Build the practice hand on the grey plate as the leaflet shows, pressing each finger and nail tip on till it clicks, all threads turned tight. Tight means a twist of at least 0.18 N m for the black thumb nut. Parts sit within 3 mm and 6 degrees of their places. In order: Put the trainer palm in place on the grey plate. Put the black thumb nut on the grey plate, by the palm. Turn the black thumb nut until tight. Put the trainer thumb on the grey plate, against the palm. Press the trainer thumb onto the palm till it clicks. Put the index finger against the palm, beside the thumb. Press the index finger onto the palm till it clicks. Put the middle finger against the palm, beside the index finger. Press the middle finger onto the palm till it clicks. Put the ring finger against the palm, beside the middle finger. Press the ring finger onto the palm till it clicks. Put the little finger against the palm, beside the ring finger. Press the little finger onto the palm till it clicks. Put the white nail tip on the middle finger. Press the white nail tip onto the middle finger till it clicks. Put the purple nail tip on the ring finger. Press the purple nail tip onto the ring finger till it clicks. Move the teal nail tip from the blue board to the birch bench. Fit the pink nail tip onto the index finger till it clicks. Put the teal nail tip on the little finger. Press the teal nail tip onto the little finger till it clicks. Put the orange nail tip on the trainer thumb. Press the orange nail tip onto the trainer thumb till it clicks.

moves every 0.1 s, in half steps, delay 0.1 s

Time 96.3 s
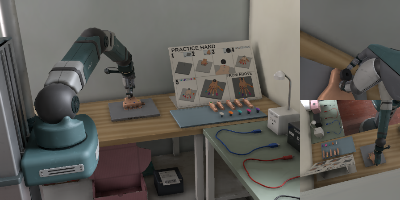C519 R464636672500600500520500598019t509523624i521570626m506545570e446552562

Rt487509500i512491500
Rt496510500i504491499
Rt504510499i497491498
Rt508510499i494490498
Rt508505499i495493498
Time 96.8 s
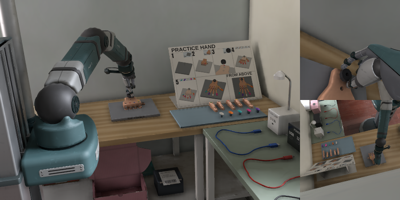C519 R464636672500600500520500598003t500535624i530560625m506545570e446552562

Rt508504500i495494498
Rt508503499i494494497
Rt510503499i494495497
Rt511504498i493495497
Rt512505498i492494497
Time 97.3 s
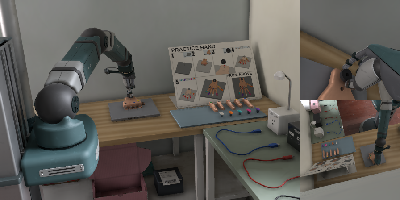C519 R464636672500600500520500598009t504531624i525564625m506545570e446552562

Rt512506498i492493498
Rt511508498i493492498
Rt509509498
Rt504499500i498500500
Rt503496500i500503500
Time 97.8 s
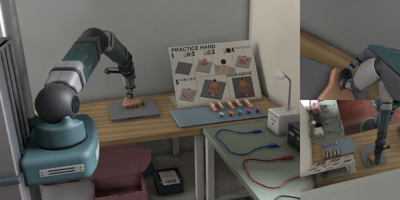C519 R465636672500600500520500598014t514527624i515567625m507545570e446552562

Rt502495500i500504500
Rt497497500i504503500
Rt488500500i510500500
Rt483506500i515495500
Rt484509500i514492500
